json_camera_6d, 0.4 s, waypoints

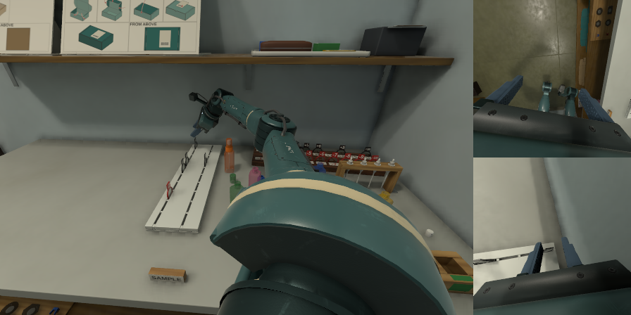R -172 -113 837, -61 42 68, 9 -81 58, 37. L -518 168 33, 0 87 49, 39 -45 80, 110. Base. Head -67 29. Camera 410, 0 -87 -49
{"right": {"position": [-0.172, -0.113, 0.837], "rotation": [-0.790, -0.412, -0.455, 0.088, -0.809, 0.581], "gripper": 0.037}, "left": {"position": [-0.518, 0.168, 0.033], "rotation": [-0.920, -0.193, 0.342, 0.393, -0.449, 0.803], "gripper": 0.110}, "base": [0.000, 0.000, 0.000], "head": [-1.166, 0.509]}

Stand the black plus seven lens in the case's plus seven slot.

{"right": {"position": [-0.176, -0.111, 0.842], "rotation": [-0.788, -0.399, -0.469, 0.068, -0.813, 0.578], "gripper": 0.037}, "left": {"position": [-0.517, 0.168, 0.033], "rotation": [-0.920, -0.192, 0.342, 0.393, -0.449, 0.803], "gripper": 0.110}, "base": [0.000, 0.000, 0.000], "head": [-1.166, 0.509]}
